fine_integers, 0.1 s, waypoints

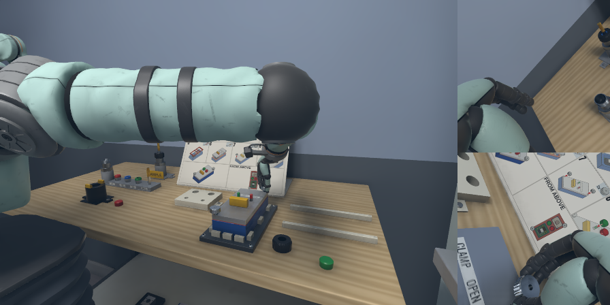R 513 -404 77, 0 0 -100, 87 50 0, 19, tips 11 23 104, 20 54 105, 5 56 105. L 429 360 329, 0 0 -100, -100 0 0, 81, tips 13 10 103, 18 -89 104, 3 -90 105. Base. Camera -129 -592 321, 89 41 -21, 41 -91 -3
51273,-40416,7745,-15705,-27188,24,1869,1095,2349,10414,2002,5397,10502,532,5559,10479,42927,36049,32859,22211,-22192,-6,8060,1269,1030,10332,1782,-8901,10427,345,-8950,10525,0,0,0

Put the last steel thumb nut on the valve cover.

51299,-40419,7688,-15698,-27180,40,1360,1074,2554,10362,2001,5341,10455,606,5460,10431,42945,36090,32850,22216,-22196,5,8060,1269,1030,10332,1782,-8901,10427,345,-8950,10525,-2,15,-1
